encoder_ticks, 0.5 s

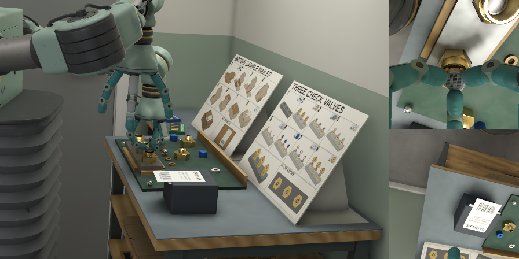R joints 104 35 -80 117 -115 125 131, 403 -135 256, 0 0 -100, 0 100 0, 142, tips 0 -82 147, 71 41 147, -71 41 147. L joints 68 52 -70 120 -142 121 97, 422 251 67, 0 0 -100, 27 96 0, 18, tips 0 18 132, 15 -8 132, -15 -8 132. Torso joints 329. Base. Camera 502 -1451 572, 2 97 -25, 100 0 7
3232,2450,1136,3381,737,3469,3538,142,0,-82,147,71,41,147,-71,41,147,2824,2641,1247,3410,429,3429,3153,18,0,18,132,15,-8,132,-15,-8,132,329,0,0,2048

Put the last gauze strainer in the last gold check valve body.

3232,2450,1136,3381,737,3469,3538,142,0,-82,147,71,41,147,-71,41,147,2813,2641,1245,3409,423,3419,3157,3,0,15,129,12,-5,130,-13,-5,130,329,0,0,2048
